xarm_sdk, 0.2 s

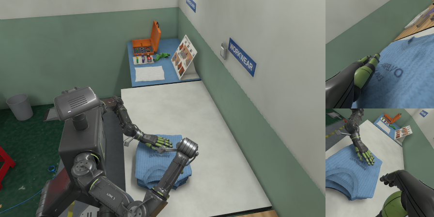R 460 -191 292, 0 0 -100, 14 99 0, 96, tips 15 -12 123, 21 106 124, 4 106 126, -13 107 122, -28 105 102. L 386 94 53, 41 -22 -88, -78 41 -47, 30, tips 55 -104 74, 27 -143 97, 4 -154 102, -17 -145 98, -40 -124 85. Base. Camera 280 -914 1173, 11 78 -61, 99 -16 -2
right.set_servo_cartesian([459.6, -191.1, 292.1, -179.9, 0.0, 171.7])
right.set_gripper_position(850)
right.move_thumb(14.9, -12.2, 123.0)
right.move_index(21.2, 105.7, 124.2)
right.move_middle(3.7, 105.8, 125.6)
right.move_ring(-12.5, 106.7, 121.6)
right.move_little(-28.2, 104.5, 102.1)
left.set_servo_cartesian([385.8, 94.0, 53.5, -152.2, 0.0, -117.8])
left.set_gripper_position(264)
left.move_thumb(55.3, -103.7, 74.1)
left.move_index(27.0, -143.4, 97.2)
left.move_middle(4.4, -153.7, 101.5)
left.move_ring(-17.5, -144.9, 97.7)
left.move_little(-39.7, -123.5, 84.8)
base.move(0.0, 0.0, 0.0)

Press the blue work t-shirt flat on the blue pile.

right.move_thumb(15.1, -12.0, 123.4)
right.move_index(21.2, 105.5, 124.5)
right.move_middle(3.7, 105.9, 125.6)
right.move_ring(-12.5, 107.2, 121.8)
right.move_little(-28.1, 104.7, 102.2)
left.set_servo_cartesian([385.7, 93.3, 49.6, -152.2, 0.0, -117.8])
left.move_thumb(55.3, -103.7, 74.2)
left.move_index(27.1, -143.4, 97.1)
left.move_middle(4.5, -152.9, 101.5)
left.move_little(-39.9, -124.6, 83.9)
base.move(0.0, 0.2, 0.0)
